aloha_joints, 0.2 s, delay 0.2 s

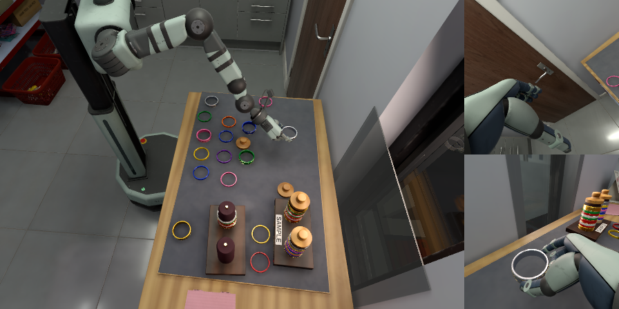R joints 112 -1 -23 89 12 24 101, 636 -430 87, 73 9 -68, 13 -99 1, 34, tips 12 7 104, 13 71 105, 5 37 53, -8 34 49. L joints 154 2 64 78 72 -31 -16, 499 9 432, 0 0 -100, -100 0 0, 81, tips 13 10 103, 18 -89 104, 3 -89 105, -11 -90 102. Torso joints 762. Base. Camera 312 -1023 893, 11 55 -83, 98 -18 1
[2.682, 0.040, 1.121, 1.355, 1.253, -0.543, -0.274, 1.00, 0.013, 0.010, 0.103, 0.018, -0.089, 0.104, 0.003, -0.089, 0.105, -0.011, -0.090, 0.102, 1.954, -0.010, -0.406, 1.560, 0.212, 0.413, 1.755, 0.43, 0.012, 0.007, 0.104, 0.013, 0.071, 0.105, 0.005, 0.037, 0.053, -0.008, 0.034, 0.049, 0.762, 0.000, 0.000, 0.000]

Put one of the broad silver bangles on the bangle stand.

[2.680, 0.042, 1.122, 1.360, 1.252, -0.539, -0.271, 1.00, 0.013, 0.010, 0.103, 0.018, -0.089, 0.104, 0.003, -0.089, 0.105, -0.011, -0.090, 0.102, 2.061, 0.132, -0.607, 1.719, -0.067, 0.552, 1.547, 0.24, 0.013, 0.018, 0.104, 0.014, 0.059, 0.104, 0.005, 0.038, 0.052, -0.008, 0.036, 0.047, 0.763, 0.000, 0.000, 0.000]
